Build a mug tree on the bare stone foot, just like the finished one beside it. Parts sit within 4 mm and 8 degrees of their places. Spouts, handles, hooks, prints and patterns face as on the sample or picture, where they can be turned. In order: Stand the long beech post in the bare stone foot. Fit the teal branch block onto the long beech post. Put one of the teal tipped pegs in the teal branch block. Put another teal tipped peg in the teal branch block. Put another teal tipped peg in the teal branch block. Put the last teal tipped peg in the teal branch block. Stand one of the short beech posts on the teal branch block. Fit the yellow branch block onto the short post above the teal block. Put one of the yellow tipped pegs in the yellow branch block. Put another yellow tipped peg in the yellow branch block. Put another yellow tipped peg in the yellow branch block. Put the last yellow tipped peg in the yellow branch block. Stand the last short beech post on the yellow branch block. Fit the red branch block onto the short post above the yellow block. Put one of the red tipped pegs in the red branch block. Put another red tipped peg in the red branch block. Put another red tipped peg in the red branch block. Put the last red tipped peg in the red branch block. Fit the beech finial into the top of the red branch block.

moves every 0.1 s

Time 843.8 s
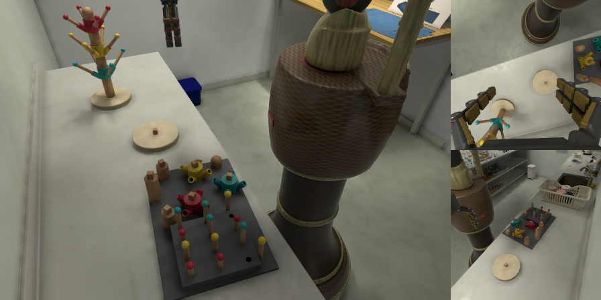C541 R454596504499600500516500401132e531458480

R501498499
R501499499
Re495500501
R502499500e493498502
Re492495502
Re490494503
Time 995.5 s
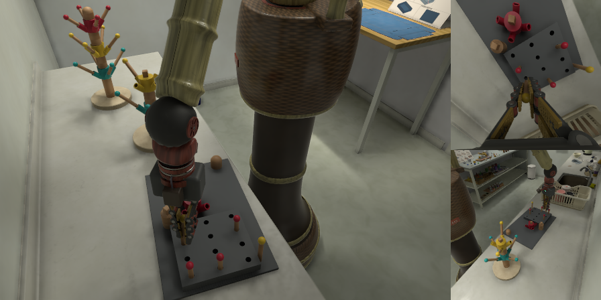C541 R476639349499600494598500481010e507491418

R508467541494525493500
R507473546492528490500
R506481548491528487500
R505486545492527486500
R504490542492526484500
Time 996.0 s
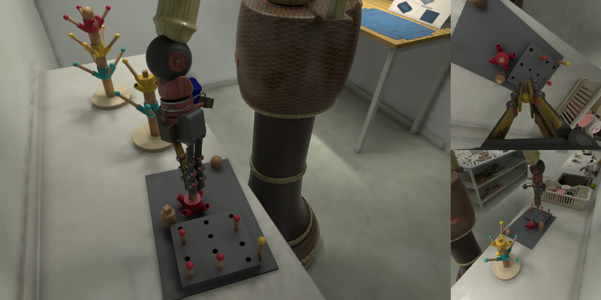C541 R479627371511597478577478440010e502471436

R503491541492527483500
R502491545492529480500
R501490549492532478500
R500491552493535477500
R499491554495536478500
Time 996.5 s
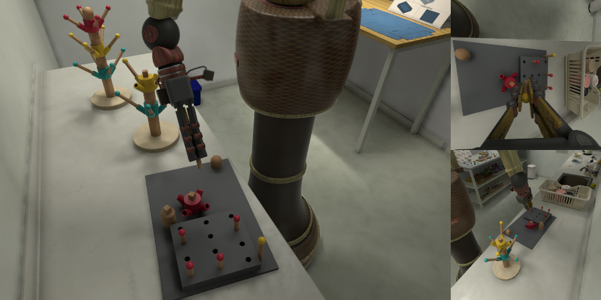C541 R479623395525586455523450417010e494469458

R497492556498538480500
R496492556500539482500
R495492557501539483500
R494492558500539483500
R491491559499540483500
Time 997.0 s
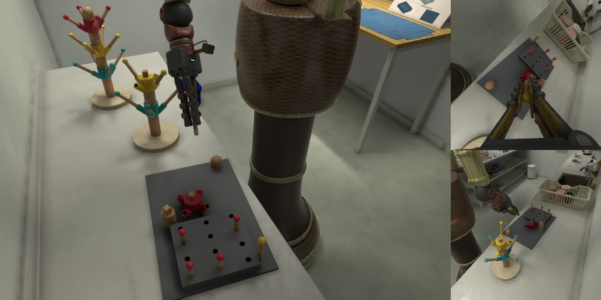C541 R475619424514577438449452429010e490465481

R489490560499540484500
R487489562497540485500
R484488563496540486500
R481487564495538487500
R477484564495536488500
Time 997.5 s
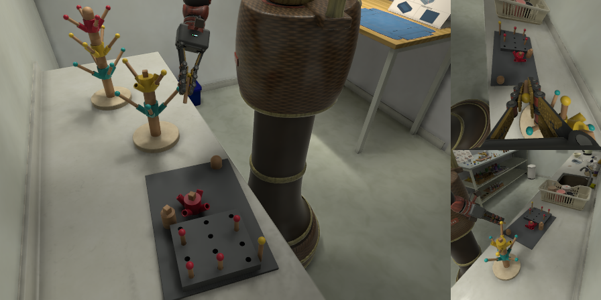C541 R467614456487572432406469487010e490460505

R474483563496533489500
R471483559497530491500
R469485551499524494500
R470488541499518496500
R477492527500511498500
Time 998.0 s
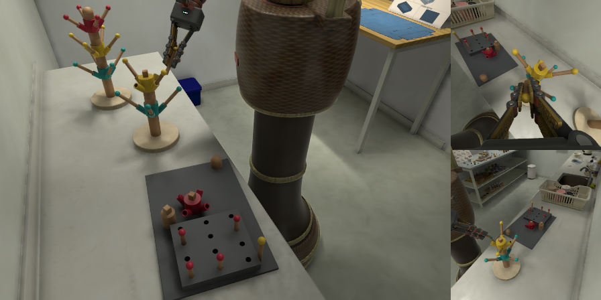C541 R452606485465571439408484535010e493454523

R485495516500506500500
R493497507501503500500
R498498503
hold
hold
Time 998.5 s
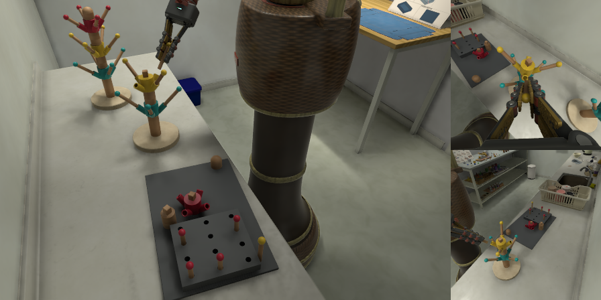C541 R448605489462572442410484540010e493453525

hold
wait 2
R502499499
hold
hold
R501499500
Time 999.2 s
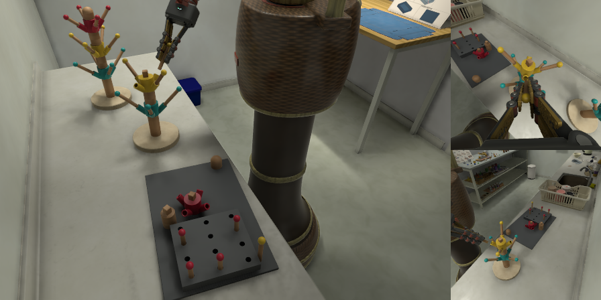C541 R448606489462572442410484540010e493453525

hold
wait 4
R500499497498499500500
R499500494496498500500
R497503493
R496505493
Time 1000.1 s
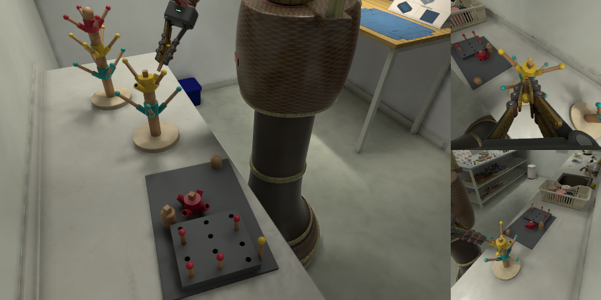C541 R447606487463570439409486539010e490455525

R498506494
R499506495502498503500e490509498
R499505497509485516500
R500503499518470529500
R501503500523462536500
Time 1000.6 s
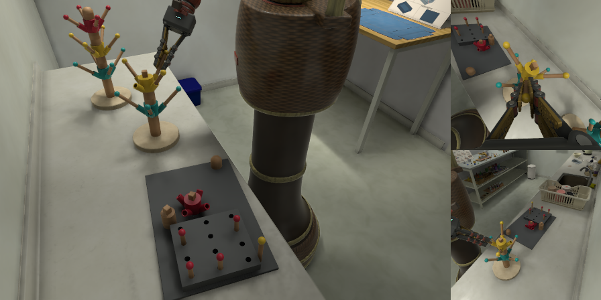C541 R445610484462569439408470524010e490459523

R501503500524461537500
R500503499524461537500
R499503499525461537500
R499502499525462536500
R499501500524463534500e510506497
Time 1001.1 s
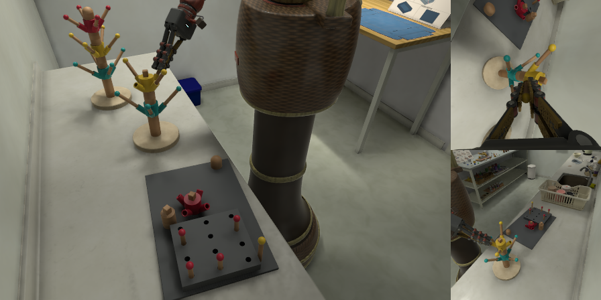C541 R445612484458568440466427441010e502464520

R500500500523464533500e500503499
R499500500523464533500
R500499500524463534500
R501498500524463534500
R502498499515478521500
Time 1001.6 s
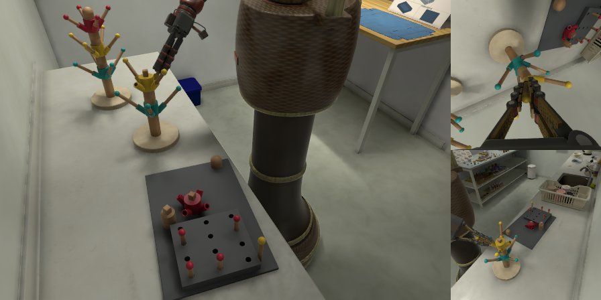C541 R444612484457567439551463422010e508467519

R502499499496508495500
R501500500480532473500
R501500500474541465500
R501500500473542464500
R501500499473541464500
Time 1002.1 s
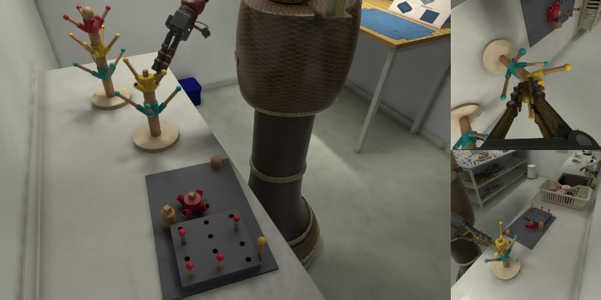C541 R445612483455568441495433426010e501464519

R501500500477534471500
R501499500487518484500
hold
hold
hold
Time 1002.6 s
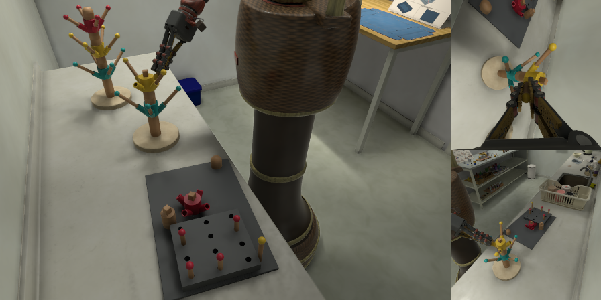C541 R444613483456568441455426449010e495463520

R500500499511483515500
R499501498521466529500
R498502498525460535500e507507497
R498502499525462534500e498505499
R498502498525463533500e497504499
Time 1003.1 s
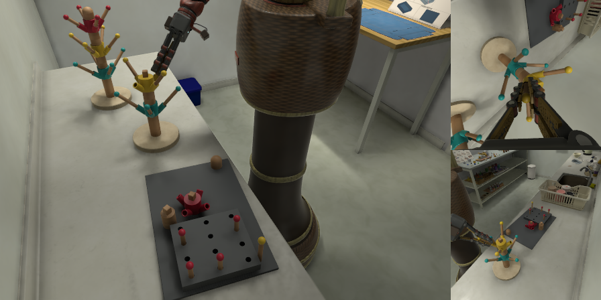C541 R444613482456566440521442421010e499466520

R498502498524463533500
R500502498512483516500
R501502499493514489500
R502502498486525478500
R502501499491515486500
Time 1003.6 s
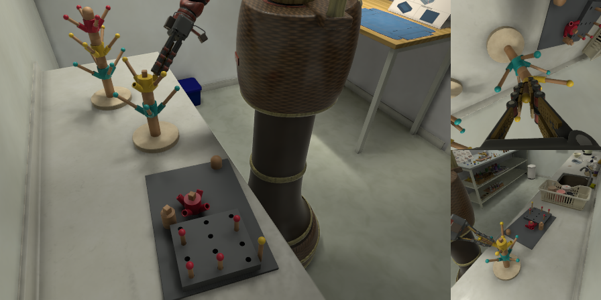C541 R443613482455566440537453420010e498466519

hold
R501501499
R501501499500501499500
R501500499501501498500
R501499499502501498500
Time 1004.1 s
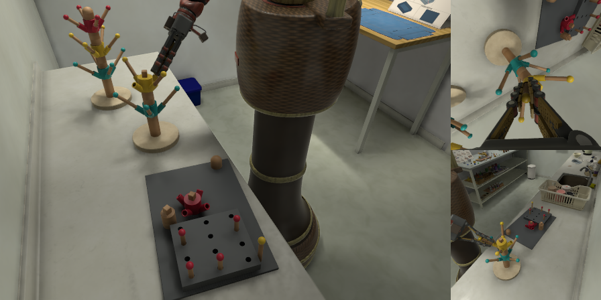C541 R443613482455566440533450420010e498466519

R501497499503500497500
R501496499503500497519
Re490491497
R502497501501500499500e490496500
Re492499501
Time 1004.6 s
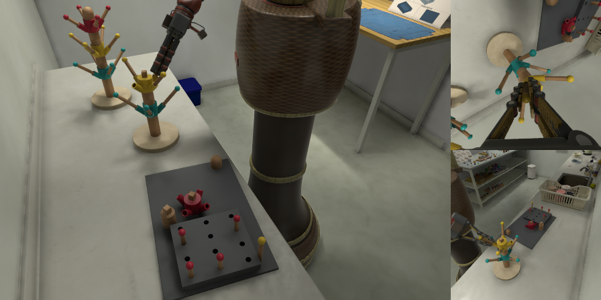C541 R443613481458571443531452418010e497462518

R501498501
hold
hold
hold
hold
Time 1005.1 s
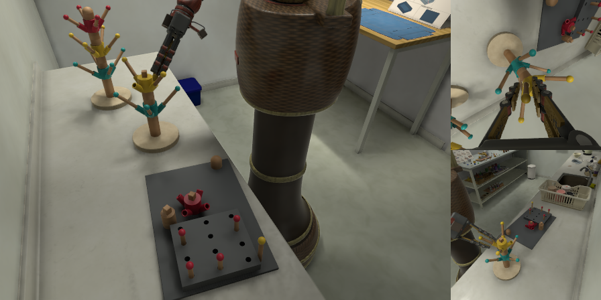C541 R443613481458571443531452418029e497462518

R503496503
R506491507
R509484512
R513479515
R514478516500501501500
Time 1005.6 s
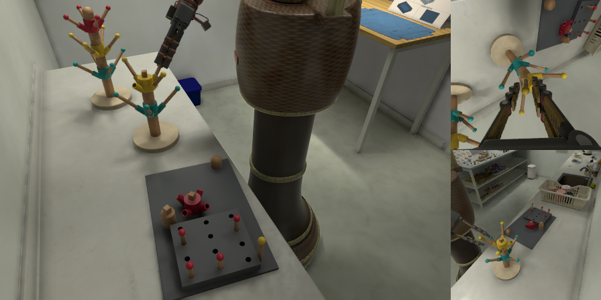C541 R447606486458571443531452418029e501457520

R512480515502501502500
R514483509502500503500
R517484501502499502500
R523487489501497500500
R527489477501493498500
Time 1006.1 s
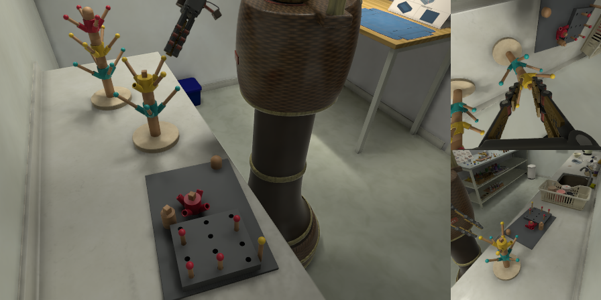C541 R456598487457571445533456417029e511449520

R534492464502489496500
R539494453503485494500
R541497446505482493500
R540500444506481494500
R537503444507480495500
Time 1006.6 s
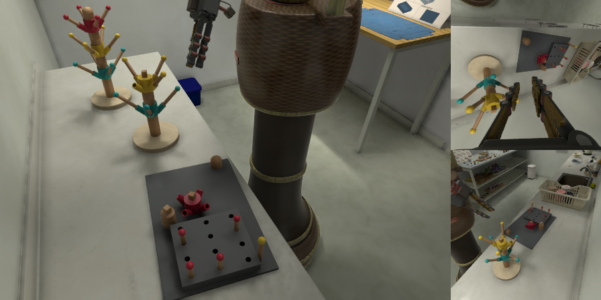C541 R475597461480580443551459425029e518442507

R533506446508479497500
R529508446508478498500
R527510445509478500500
R525513444510477501500
R523515442510476503500
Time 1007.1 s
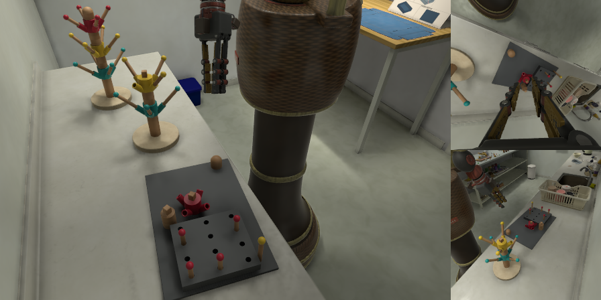C541 R490603432500590456577471443029e517442487

R522517441510475504500
R521519441510475504500
R519520443510476505500
R516519449509479505500
R514516456507482504500e500516447
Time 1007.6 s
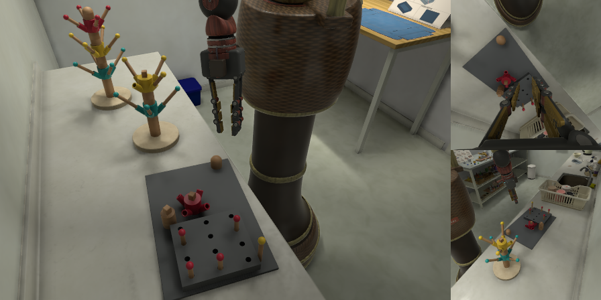C541 R499614402507597475596487475029e513447453

R513515460506483504500
R512514461505483504500
R513516460506484504500e505522451
R514518455506484504500
R516520449506483504500
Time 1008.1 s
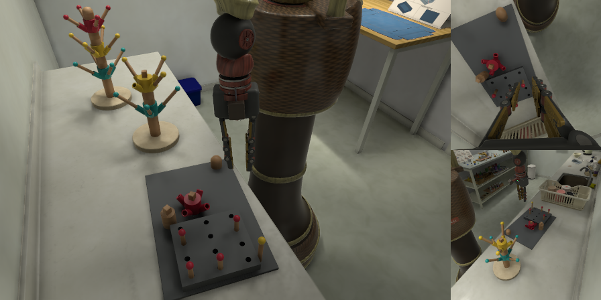C541 R507623380506599488600495504029e516456429

R519523446507482504500
R520524444507483504500
R521524445505485504500
R520523452503488503500
R517521464502491501500
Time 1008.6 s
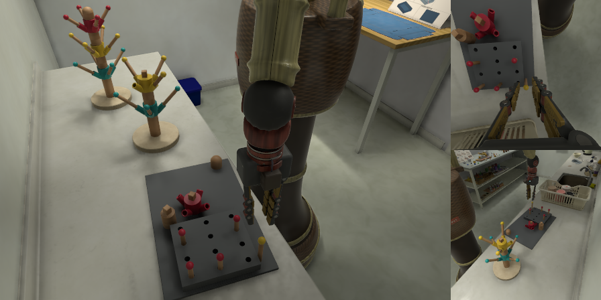C541 R516635354501600500596499528029e527477410

R511517480500495500500
R505512493
R501506499
hold
hold
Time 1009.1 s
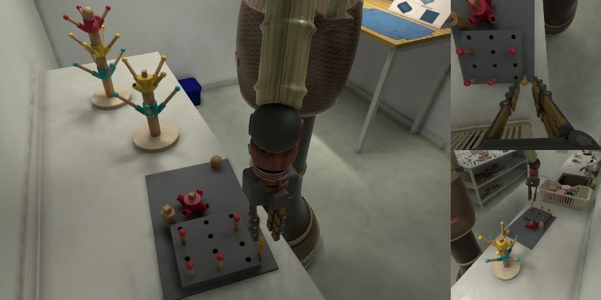C541 R519642348501600501595499532029e529485407

hold
hold
hold
hold
R501498503
hold
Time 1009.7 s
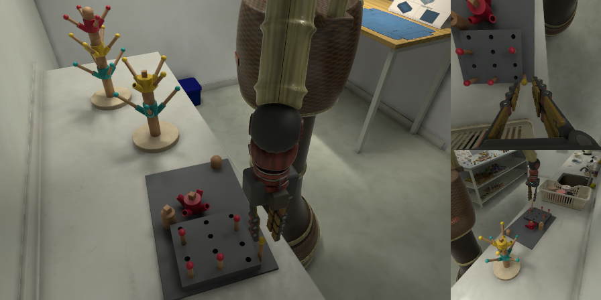C541 R519642348501600501595499532029e529485407

hold
hold
hold
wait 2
R499503501499499502500
R499509501499499503500
